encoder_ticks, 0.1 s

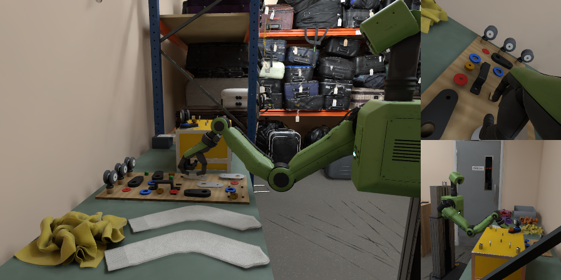R joints 48 -8 87 -98 -4, 661 -73 53, -1 6 -100, 99 15 0, 15, tips 17 26 107, 17 68 108, 7 44 74, -10 40 66. Torso joints 550. Base. Camera 291 800 391, 32 -93 -20, -95 -32 0
2592,1955,3034,933,2008,15,17,26,107,17,68,108,7,44,74,-10,40,66,550,0,0,2048

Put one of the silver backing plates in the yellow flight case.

2583,1958,3042,936,2003,14,17,27,107,17,67,108,7,44,74,-10,40,66,550,0,0,2048
